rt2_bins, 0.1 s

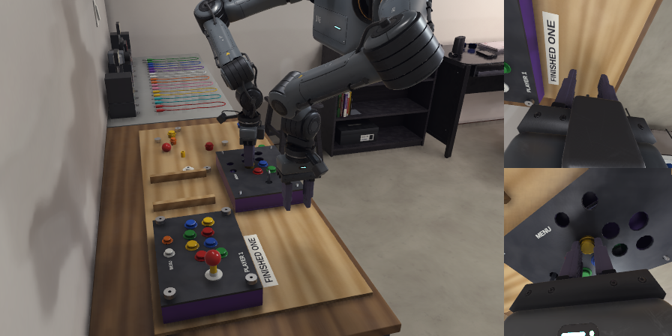R 297 -61 87, 0 0 -100, -34 -94 0, 23. L 268 298 142, 0 0 -100, -100 0 0, 40. Base. Camera 597 1168 720, -22 -86 -46, -97 25 0

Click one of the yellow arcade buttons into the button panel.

0 128 128 123 128 128 128 210 128 128 128 128 128 128 147 128 128 128
